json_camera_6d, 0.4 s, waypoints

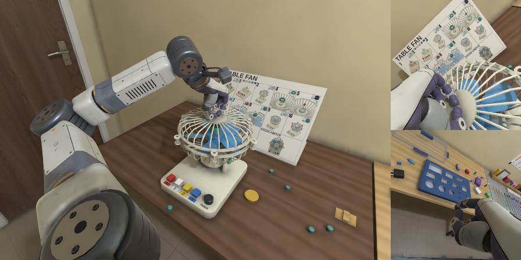R 431 385 -173, 0 84 54, 85 -28 44, 0, tips 33 78 94, 29 110 121, 5 41 64, -10 38 59, -22 37 54. L 64 -40 593, 3 83 55, -69 42 -59, 0, tips 18 -35 107, 19 -52 109, 6 -45 63, -10 -43 56, -22 -42 51. Base. Head 59 33. Camera 512, 0 -84 -54
{"right": {"position": [0.431, 0.385, -0.173], "rotation": [-0.520, -0.459, 0.720, 0.854, -0.282, 0.437], "gripper": 0.000, "thumb": [0.033, 0.078, 0.094], "index": [0.029, 0.110, 0.121], "middle": [0.005, 0.041, 0.064], "ring": [-0.010, 0.038, 0.059], "little": [-0.022, 0.037, 0.054]}, "left": {"position": [0.064, -0.040, 0.593], "rotation": [0.723, 0.364, -0.587, -0.690, 0.419, -0.590], "gripper": 0.000, "thumb": [0.018, -0.035, 0.107], "index": [0.019, -0.052, 0.109], "middle": [0.006, -0.045, 0.063], "ring": [-0.010, -0.043, 0.056], "little": [-0.022, -0.042, 0.051]}, "base": [0.000, 0.000, 0.000], "head": [1.022, 0.573]}

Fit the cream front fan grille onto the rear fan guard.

{"right": {"position": [0.431, 0.385, -0.173], "rotation": [-0.519, -0.459, 0.721, 0.855, -0.282, 0.436], "gripper": 0.000, "thumb": [0.033, 0.078, 0.094], "index": [0.029, 0.110, 0.121], "middle": [0.005, 0.041, 0.064], "ring": [-0.010, 0.038, 0.059], "little": [-0.022, 0.037, 0.054]}, "left": {"position": [0.065, -0.033, 0.597], "rotation": [0.730, 0.365, -0.578, -0.683, 0.418, -0.599], "gripper": 0.000, "thumb": [0.019, -0.053, 0.096], "index": [0.024, -0.033, 0.092], "middle": [0.006, -0.045, 0.063], "ring": [-0.011, -0.042, 0.056], "little": [-0.021, -0.041, 0.052]}, "base": [0.000, 0.000, 0.000], "head": [1.019, 0.573]}
